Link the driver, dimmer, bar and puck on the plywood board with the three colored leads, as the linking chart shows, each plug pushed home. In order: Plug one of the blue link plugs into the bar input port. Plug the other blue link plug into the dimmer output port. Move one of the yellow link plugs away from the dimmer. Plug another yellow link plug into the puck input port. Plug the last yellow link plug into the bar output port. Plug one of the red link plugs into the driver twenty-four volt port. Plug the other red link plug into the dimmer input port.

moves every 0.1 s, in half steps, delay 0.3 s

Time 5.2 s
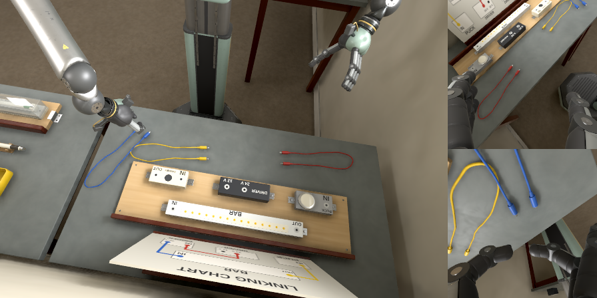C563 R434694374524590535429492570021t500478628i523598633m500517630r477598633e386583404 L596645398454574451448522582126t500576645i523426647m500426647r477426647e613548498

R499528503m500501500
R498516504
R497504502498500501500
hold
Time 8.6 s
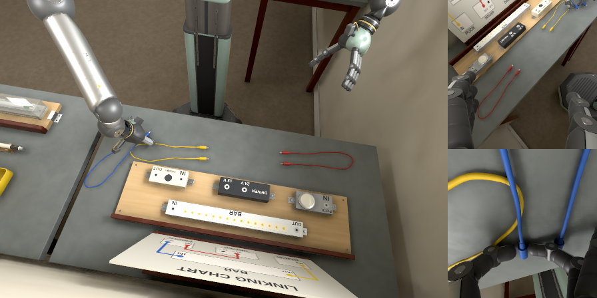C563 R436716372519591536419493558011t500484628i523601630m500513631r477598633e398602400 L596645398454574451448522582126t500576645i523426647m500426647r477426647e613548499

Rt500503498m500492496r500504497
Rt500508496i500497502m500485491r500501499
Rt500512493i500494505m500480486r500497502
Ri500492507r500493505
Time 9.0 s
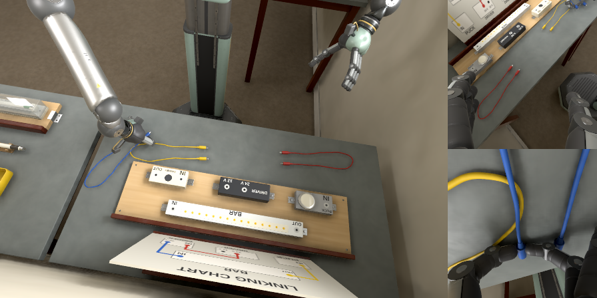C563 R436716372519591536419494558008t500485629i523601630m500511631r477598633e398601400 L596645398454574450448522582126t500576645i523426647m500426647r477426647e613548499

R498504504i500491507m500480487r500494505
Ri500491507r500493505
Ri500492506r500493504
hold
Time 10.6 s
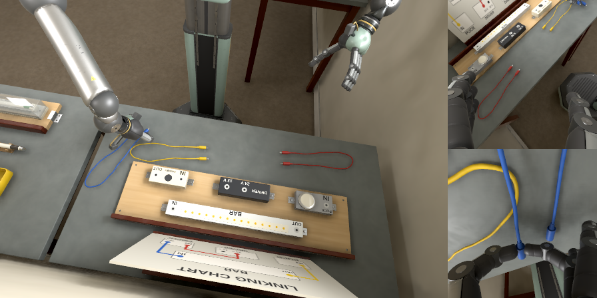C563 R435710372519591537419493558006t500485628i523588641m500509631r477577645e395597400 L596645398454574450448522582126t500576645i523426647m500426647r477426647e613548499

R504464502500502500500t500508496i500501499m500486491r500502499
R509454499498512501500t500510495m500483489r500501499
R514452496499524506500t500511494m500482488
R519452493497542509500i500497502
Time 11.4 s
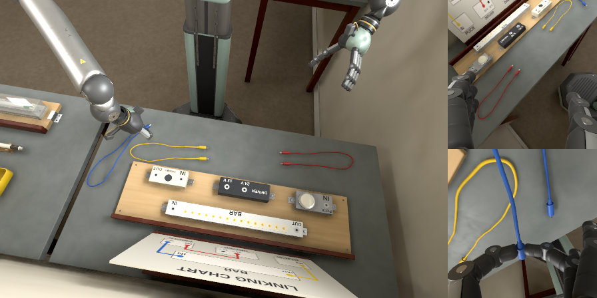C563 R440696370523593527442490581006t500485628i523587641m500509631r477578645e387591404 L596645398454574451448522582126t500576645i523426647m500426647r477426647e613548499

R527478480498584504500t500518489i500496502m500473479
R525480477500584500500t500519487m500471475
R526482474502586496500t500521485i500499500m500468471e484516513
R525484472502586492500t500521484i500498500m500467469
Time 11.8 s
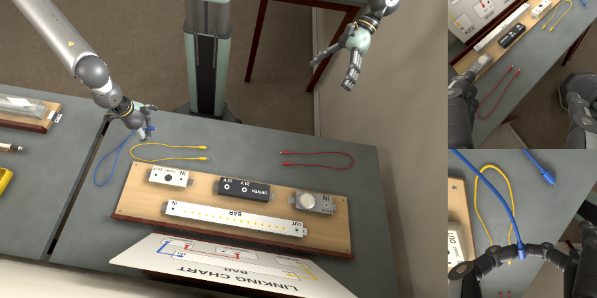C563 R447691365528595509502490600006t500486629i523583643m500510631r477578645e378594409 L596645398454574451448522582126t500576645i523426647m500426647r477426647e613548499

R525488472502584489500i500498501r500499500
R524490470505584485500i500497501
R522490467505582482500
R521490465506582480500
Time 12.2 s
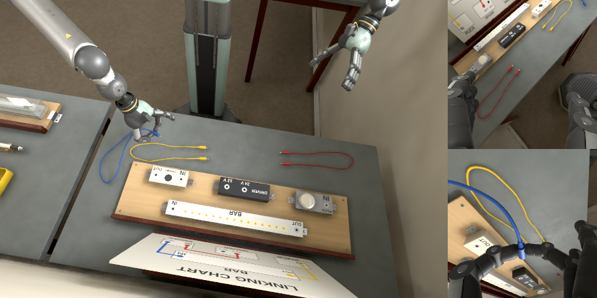C563 R453688358533594490561487578006t500486629i523579644m500510631r477578645e375599412 L596645398454574451448522582126t500576645i523426647m500426647r477426647e613548499

R521492465505582475500
R519494466504580473500e501532509
R516496466506578472500e506530506
R518496465505578468500e509536506
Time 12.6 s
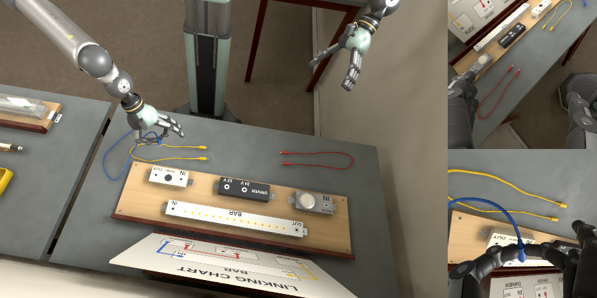C563 R458686350536589472592472526005t500486629i523577645m500509631r477577645e375606414 L596645398454574451448522582126t500576645i523426647m500426647r477426647e613548499

R517498463505576463500e510540508
R516498461506574461500
R514498462505574459500
R513500461505574456500
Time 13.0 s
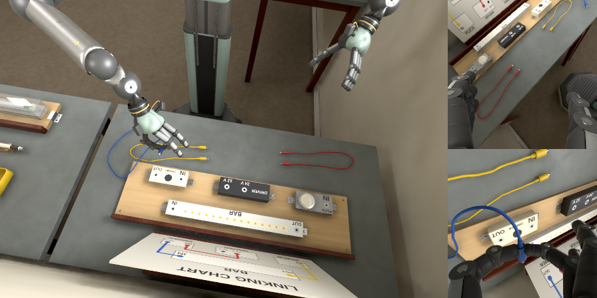C563 R462685341534583455581450471005t500486629i523577645m500509631r477577645e376614415 L596645398454574451448522582126t500576645i523426647m500426647r477426647e613548498

R511502462504570455500
R513502461502570451500e521550515
R510502460501568450500e524550515
R510502460500566445500e528552518
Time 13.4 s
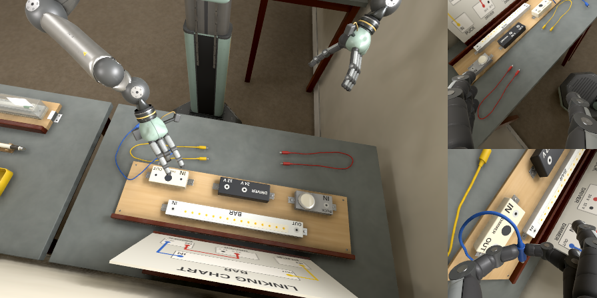C563 R466685331531574440534433434005t500486629i523577645m500509631r477577645e380625418 L596645398454574451448522582126t500576645i523426647m500426647r477426647e613548498

R510506460499562443500
R509506459496560443500
R506508458495558441500
R506508458495556437500e549546514
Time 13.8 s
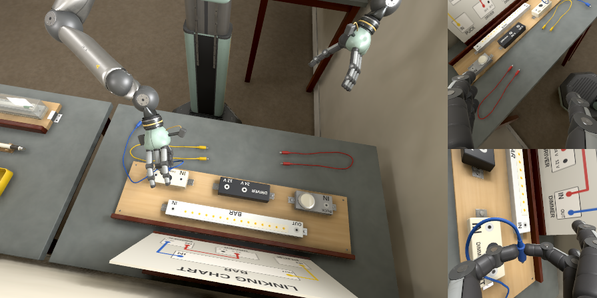C563 R468686320524562426463435434005t500486629i523577645m500509631r477577645e386636422 L596645398454574451448522582126t500576645i523426647m500426647r477426647e613548499

R506508458492554436500e555542512
R506512458490552433500e565544513
R506516458490548433500t500522483m500467469e574540512
R505516459490536444500
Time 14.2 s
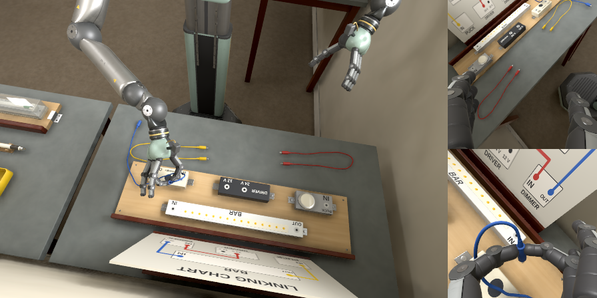C563 R470688310517549415415464462005t500486629i523577645m500509631r477577645e397647425 L596645398454574451448522582126t500576645i523426647m500426647r477426647e613548499

R502518463490526459500
R501520468494516475500
R501522476497506488500
R498518482497502495500t500520486i500499501m500470474r500499501
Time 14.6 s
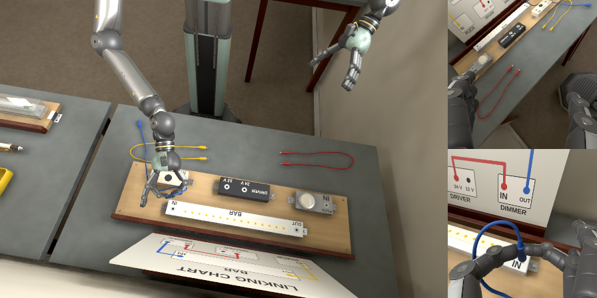C563 R470692302512539409401496486005t500487629i523577645m500509631r477577645e412653427 L596645398454574451448522582126t500576645i523426647m500426647r477426647e613548499

R497516492t500517489i500495502m500473480r500496502
R499506498t500513492i500494502m500478485r500495502
R498500501t500511494i500497501m500481488r500497501
Ri500501500r500501500
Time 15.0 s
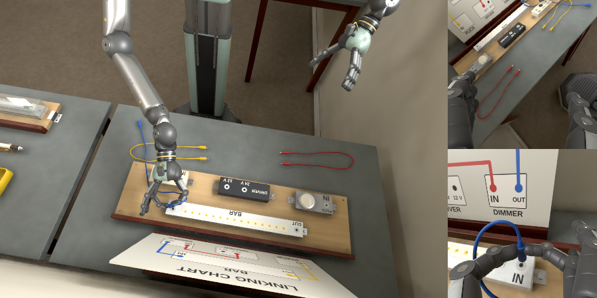C563 R470697297511537408401502489005t500486629i523575646m500509631r477575646e418653425 L596645398454574451448522582126t500576645i523426647m500426647r477426647e613548499

R499498503t500512493i500503499m500481487r500503499
hold
Ri500503499r500502499
hold
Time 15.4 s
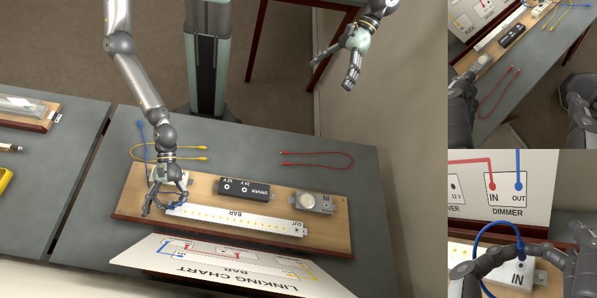C563 R470697297511537408401502489005t500486629i523574646m500509632r477575646e418653425 L596645398454574451448522582126t500576645i523426647m500426647r477426647e613548499

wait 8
R500500504493500500500
R501500509484500498500
R500502512482500497500
R501502509482500497500
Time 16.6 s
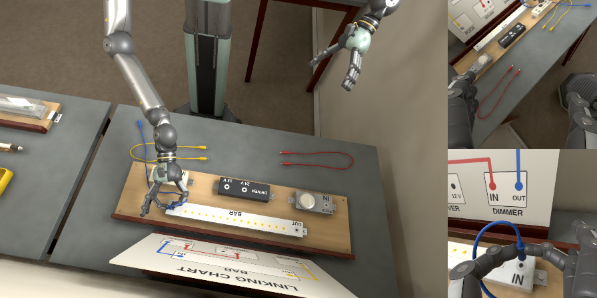C563 R470697297511535407401501489005t500486629i523578645m500509632r477577645e419653425 L596645398454574451448522582126t500576645i523426647m500426647r477426647e613548499

R502502506483500496500
R500504504489500498500
R498502504494500499500
R498500504497500499500
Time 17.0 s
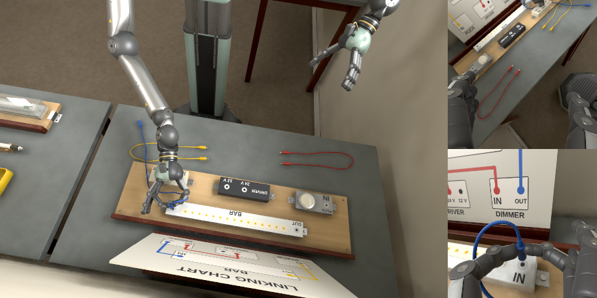C563 R471698298512523403401502489005t500486629i523578645m500509632r477577645e422655427 L596645398454574451448522582126t500576645i523426647m500426647r477426647e613548499

hold
hold
hold
hold
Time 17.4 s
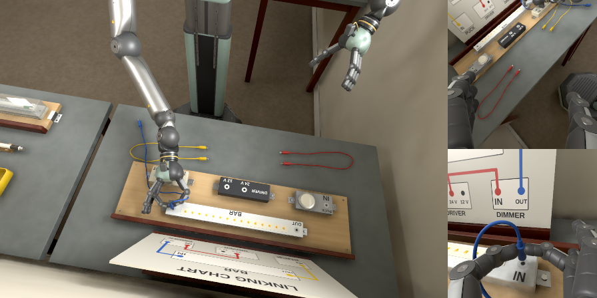C563 R471698299512520403401502488005t500486629i523578645m500509632r477577645e423656428 L596645398454574451448522582126t500576645i523426647m500426647r477426647e613548499

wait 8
R498500501
R498504501503502501500
R499506503e505494492
R499508503504500500500
R497508502514500500500
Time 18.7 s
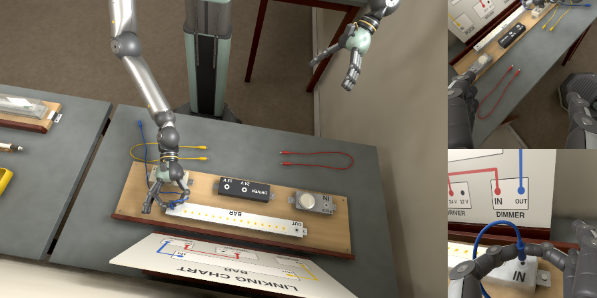C563 R471699298511521403401502489005t500486629i523578645m500509632r477577645e424656428 L596645398454574451448522582126t500576645i523426647m500426647r477426647e613548499

R498508501525500503500
R498512504521500503500
R497514507t500513492m500479485r500501500
R497518507t500515490m500476482
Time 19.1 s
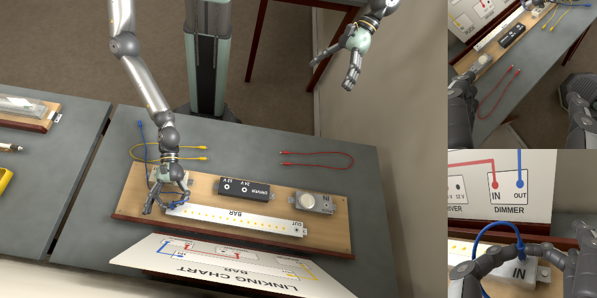C563 R471701298510533406401502490006t500486629i523578645m500509632r477577645e422654426 L596645398454574450448522582126t500576645i523426647m500426647r477426647e613548499

R497522507t500517488m500473478
R497520507t500519487m500470475
Rt500521485m500468472
Rt500523483m500466468
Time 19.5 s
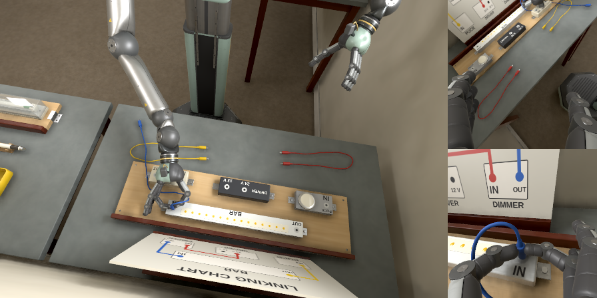C563 R471702298510534406401502490006t500486629i523578645m500509632r477578645e422654426 L596645398454573450448522582126t500576645i523426647m500426647r477426647e613548498

hold
hold
R497506507
R497502507
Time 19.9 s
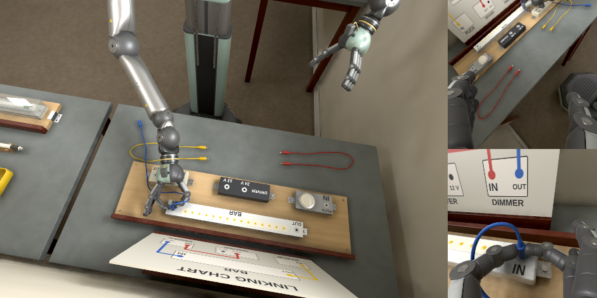C563 R471703298510534407401502490005t500487629i523578645m500510632r477578645e422654426 L596645398454574450448522582126t500576645i523426647m500426647r477426647e613549498

R498500504
R498496504
hold
R498494504
Rt500522483m500466469r500499500
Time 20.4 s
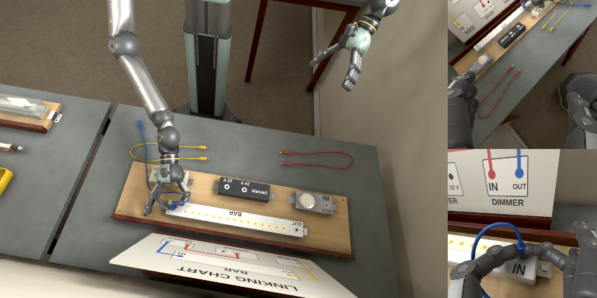C563 R471703298510535407401502490005t500487630i523578645m500510632r477578645e422654426 L596645398454574451448522582126t500576645i523426647m500426647r477426647e613548499

hold
Rt500523482m500465467
Rm500465466
Rm500465467r500501500
Rt500517488i500507497m500473477r500507497
Rt500504496i500514492m500492491r500514493
Rt500493500i500523485m500508497r500520487
Rt500492501i500517488m500510498r500517489
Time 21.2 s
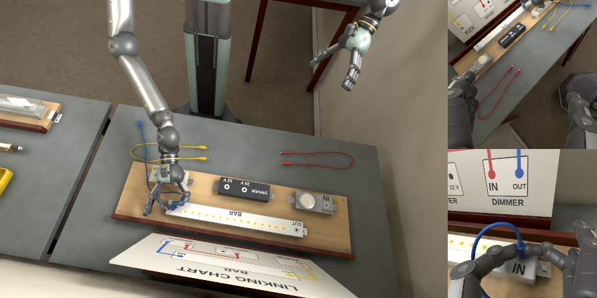C563 R471703298510535407401502490005t500486630i523581644m500510633r477581644e422654426 L596645398454574451448522582126t500576645i523426647m500426647r477426647e613548499

Rt500492501i500512491m500511500r500512491
Rt500495500m500506501r500507495
Rt500498499m500502500
Rt500500499
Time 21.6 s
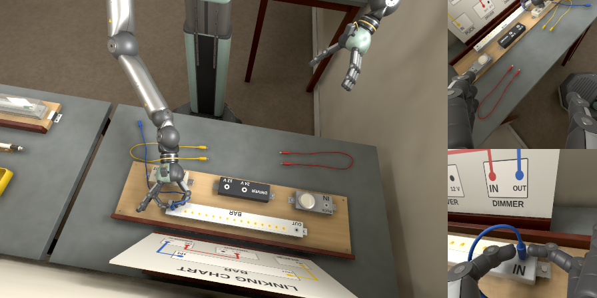C563 R471702299510534407401502490020t500480630i523600631m500518630r477599632e421654426 L596645398454574450448522582126t500576645i523426647m500426647r477426647e613548499

Rm500499500
Rr500502498
Rr500502498
hold
R498496504
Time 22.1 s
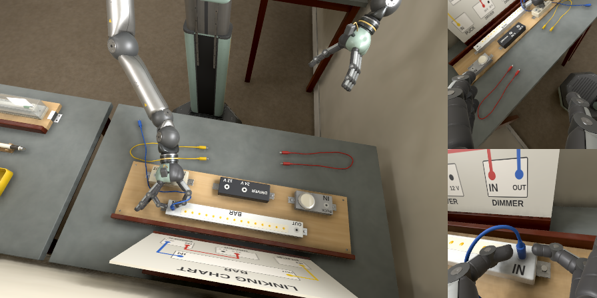C563 R471702299510535407401502490022t500479629i523603629m500519630r477601631e421654426 L596645398454574451448522582126t500576645i523426647m500426647r477426647e613548499

R496490517
R493482530
R488476544499498503500e451510524
R483472551501494509500
R480472553505482530500
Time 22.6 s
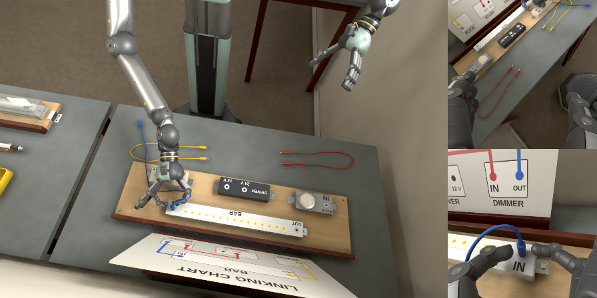C563 R470700303510535407401502489022t500479629i523603629m500519630r477601631e418656429 L596645398454574451448522582126t500576645i523426647m500426647r477426647e613548499

R479474552508470550500
R477474546508462561500e412462493
R479478542507456567500e418450484
R478478540506450568500e425446484
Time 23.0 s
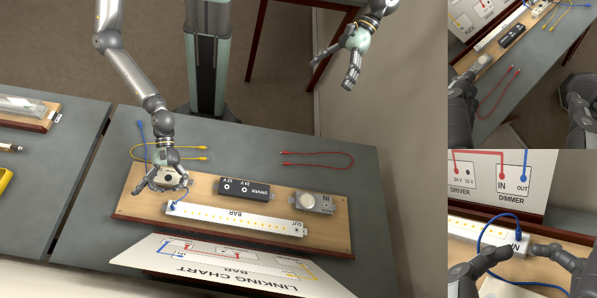C563 R466695314515542411407476473022t500479629i523603629m500519630r477601631e402655433 L596645398454574450448522582126t500576645i523426647m500426647r477426647e613548499

R478480540507448567500e435444485
R477480538506444565500e443442482
R477482538503442560500e450442482
R476482540502440558500e455438482
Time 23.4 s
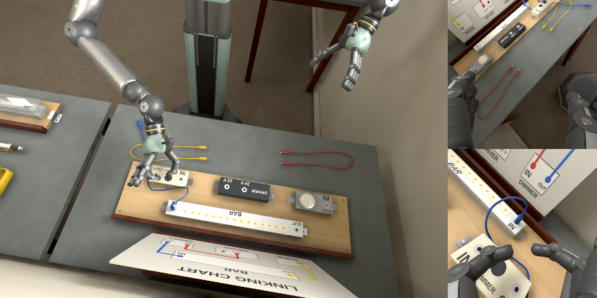C563 R462691323521556420445439443022t500479629i523603629m500519630r477601631e385644430 L596645398454574451448522582126t500576645i523426647m500426647r477426647e613548498

R477484538502440556500
R476484537502436556500
R476484537500434552500
R474484538498432549500
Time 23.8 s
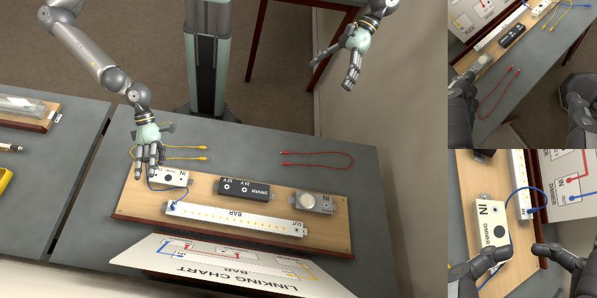C563 R458688331527566430498428431022t500479629i523603629m500519630r477601631e374631427 L596645398454574451448522582126t500576645i523426647m500426647r477426647e613548498

R474486538497430547500e479440485
R474488538498428544500
R474488538497428543500
R476490537496428538500
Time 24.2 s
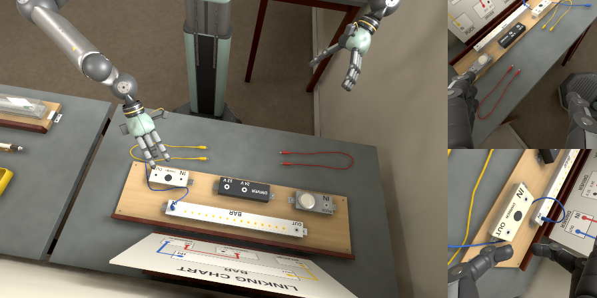C563 R452685340533578446564440452022t500479629i523603629m500519630r477601631e368619424 L596645398454574451448522582126t500576645i523426647m500426647r477426647e613548498

R475490535497426535500
R474492538495424532500
R474492538495422529500e495458492
R474494538496422527500e500458488
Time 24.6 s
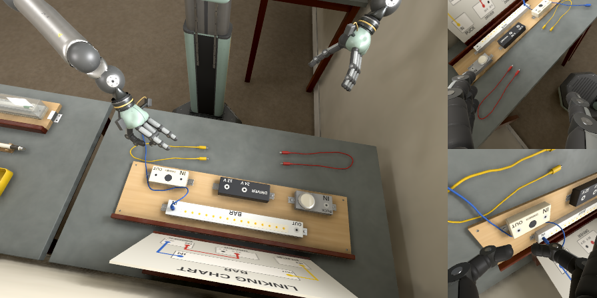C563 R448684348534585461591460493022t500479629i523603629m500519630r477601631e366609423 L596645398454574451448522582126t500576645i523426647m500426647r477426647e613548498

R473496536495420525500e501464490
R473498536495420522500e504466488
R474500538496418519500
R476502537497418514500
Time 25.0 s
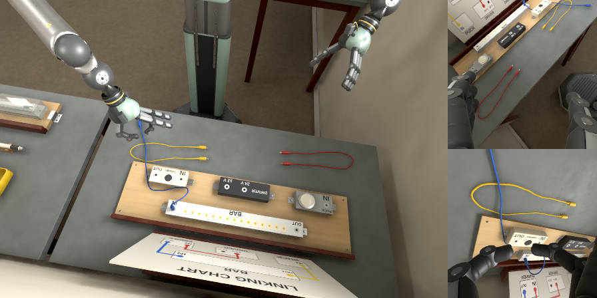C563 R441683357534592480581482555022t500479629i523603629m500519630r477601631e364600422 L596645398454574451448522582126t500576645i523426647m500426647r477426647e613548498

R475504535498418511500
R475506535498416508500
R475508535499418506500
R475512535499416503500
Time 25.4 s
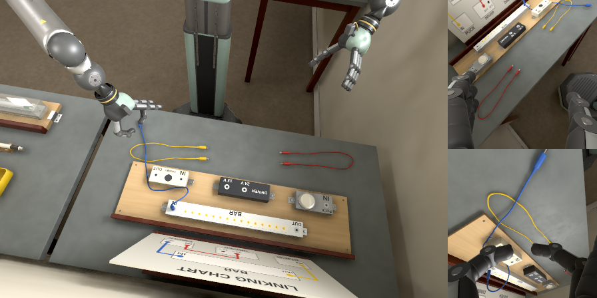C563 R437684364532595496541490591022t500479629i523603629m500519630r477601631e366594419 L596645398454574451448522582126t500576645i523426647m500426647r477426647e613549499

R477516534502416499500e528480473
R479522530503418493500e532482472
R481526529503418491500
R481532526504422488500
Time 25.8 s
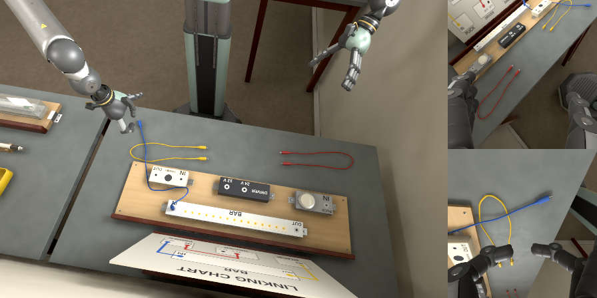C563 R431687372526595515479490597022t500479629i523603629m500519630r477601631e370590415 L596645398454574451448522582126t500576645i523426647m500426647r477426647e613549499

R484538522506430487500
R488544518504446488500
R491546515502466492500
R493540512501484497500
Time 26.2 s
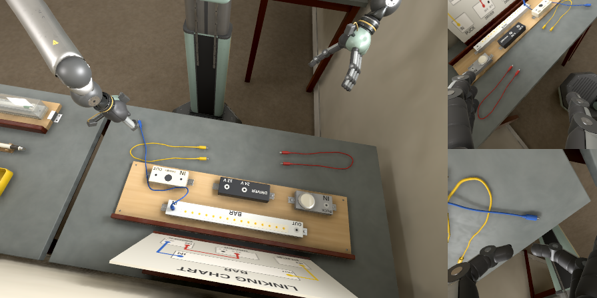C563 R427694377520592533428491569022t500479629i523603629m500519630r477601631e378590409 L596645398454574451448522582126t500576645i523426647m500426647r477426647e613549499

R496530505
R498518504500500500500
hold
hold
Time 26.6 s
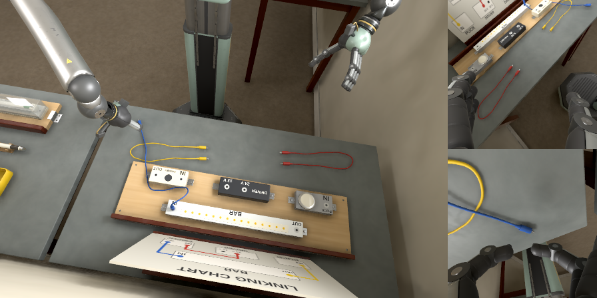C563 R426703379518591537418493557022t500479629i523603629m500519630r477601631e382594406 L596645398454574451448522582126t500576645i523426647m500426647r477426647e613548499

hold
R500496504496488493500
R501494509491474487500
R499496510488464482500
R499496510486454483500
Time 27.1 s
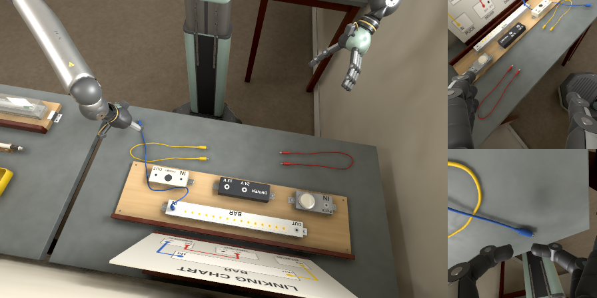C563 R426704380518591537417494556022t500479629i523603629m500519630r477601631e382594407 L596645398454574451448522582126t500576645i523426647m500426647r477426647e613549499

R502498511486440490500
R507498510489432498500
R508498509495434510500
R507498510500438519500
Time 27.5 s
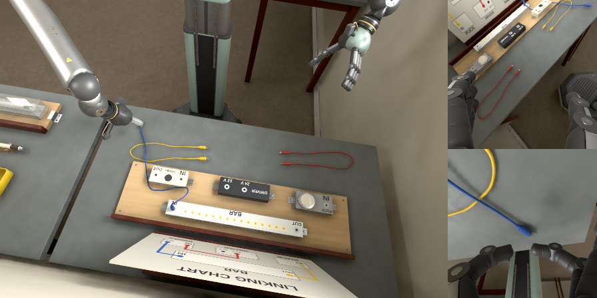C563 R426703381518592535404509527022t500479629i523603629m500519630r477601631e381591407 L595645398454574450448522582126t500576645i523426647m500426647r477426647e613549499

R505498508503452519500
R503500508504466517500
R503502512503478512500
R503504515503488508500
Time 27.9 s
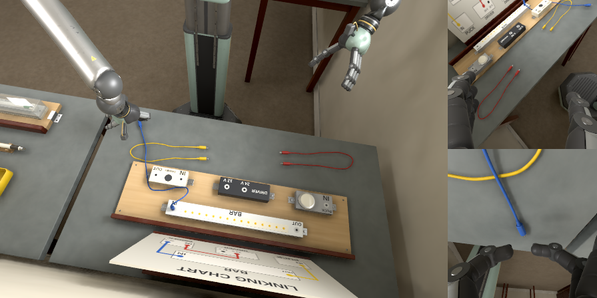C563 R427703383493593536402501479022t500479629i523603629m500519630r477601631e397587399 L596645398454574451448522582126t500576645i523426647m500426647r477426647e613549499

hold
R499500506
R499500503500500500500
hold
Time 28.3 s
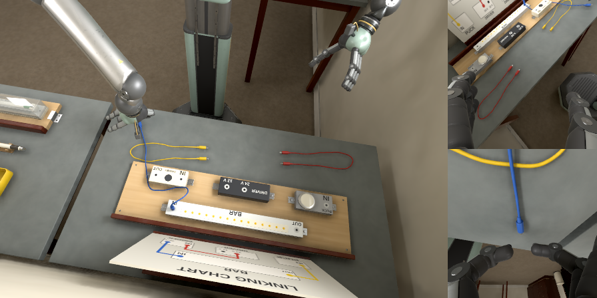C563 R428703385480591536407494465022t500479629i523603629m500519630r477601631e403587397 L596645398454574451448522582126t500576645i523426647m500426647r477426647e613548499

R499502503
R498512501
R497526502500502500500
R497534502
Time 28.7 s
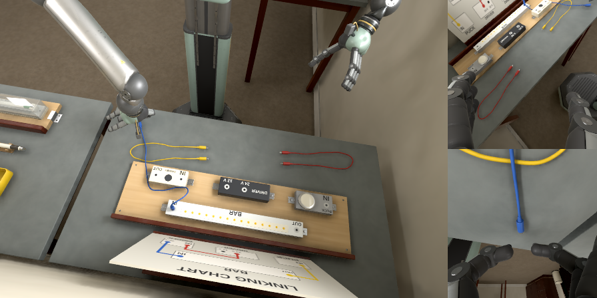C563 R428704385480591536407494464022t500479629i523603629m500519630r477601631e403587397 L596645398454574451448522582126t500576645i523426647m500426647r477426647e613548499

R497536502
R498532501
R499528503
R499522503
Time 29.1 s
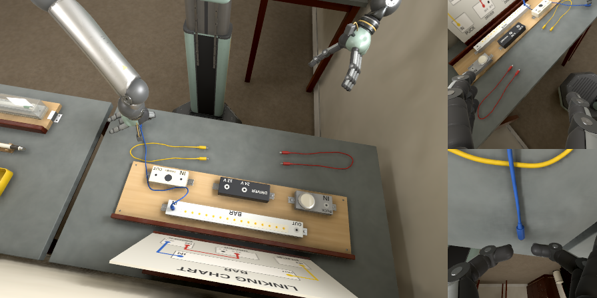C563 R428710385480591537406494465022t500479629i523603629m500519630r477601631e405592397 L596645398454574451448522582126t500576645i523426647m500426647r477426647e613548499

R498518504
R497510502
Ri500501499
Rt500500501
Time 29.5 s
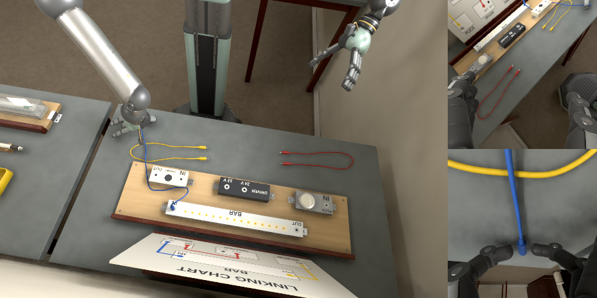C563 R428716385480591537406494465022t500479629i523603629m500519630r477601631e407597397 L596645398454574451448522582126t500576645i523426647m500426647r477426647e613548499

hold
Rt500501501i500499500m500499500r500502498
Rt500504501i500499501m500495500
R497504502
Rt500504501m500495500
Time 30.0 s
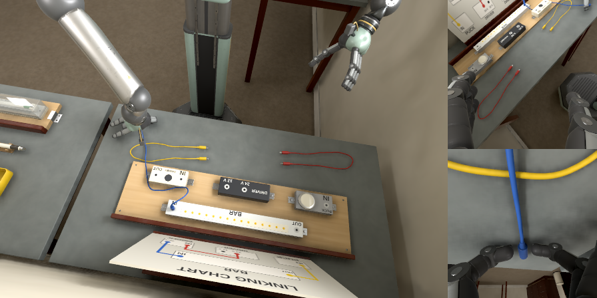C563 R428716385481591537407494465021t500480628i523603628m500519630r477600631e407597397 L596645398454574450448522582126t500576645i523426647m500426647r477426647e613549499

Rt500503501m500495500
Rm500495500
Rt500503501m500495500
Rt500503501m500500501
